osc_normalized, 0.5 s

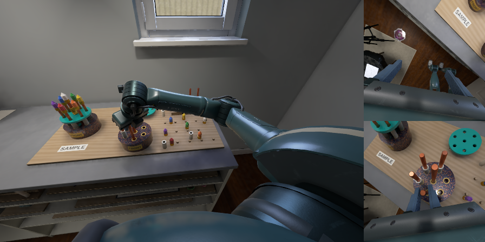R 533 -59 145, 50 18 -85, 33 -94 -1, 19. L 466 368 296, 0 0 -100, 0 -100 0, 110. Base. Head -32 40. Camera 101 -44 490, 65 -40 -65, -52 -85 0

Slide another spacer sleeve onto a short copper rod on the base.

[0.001, 0.000, 0.050, 0.000, 0.000, 0.000, 0.43, 0.000, 0.000, 0.000, 0.000, 0.000, 0.000, -1.00, 0.000, 0.000, 0.000, 0.000, 0.000]
